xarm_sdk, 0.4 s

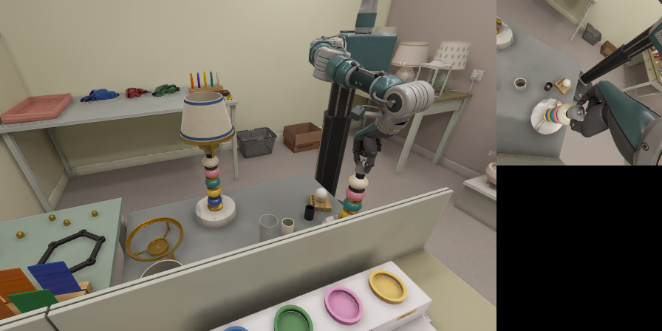R 637 -109 296, 15 4 -99, -97 -21 -16, 16, tips 15 25 124, 15 68 125, 7 44 71, -10 40 63, -21 39 57. Base. Camera 1259 -374 659, -85 -9 -52, -9 100 -1
arm.set_servo_cartesian([637.0, -109.2, 295.9, -170.9, 0.6, -77.7])
arm.set_gripper_position(143)
arm.move_thumb(14.5, 25.0, 124.3)
arm.move_index(15.1, 68.2, 125.1)
arm.move_middle(6.7, 44.1, 71.0)
arm.move_ring(-9.8, 39.9, 62.8)
arm.move_little(-20.8, 39.0, 56.9)
base.move(0.0, 0.0, 0.0)

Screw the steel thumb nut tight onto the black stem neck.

arm.set_servo_cartesian([637.9, -108.7, 296.0, -170.9, 0.3, -124.2])
arm.set_gripper_position(13)
arm.move_thumb(16.3, 42.8, 119.5)
arm.move_index(17.1, 50.4, 120.3)
arm.move_middle(6.7, 44.2, 66.0)
arm.move_ring(-9.7, 39.9, 58.0)
arm.move_little(-20.5, 39.1, 53.1)
base.move(0.1, -0.1, 0.0)
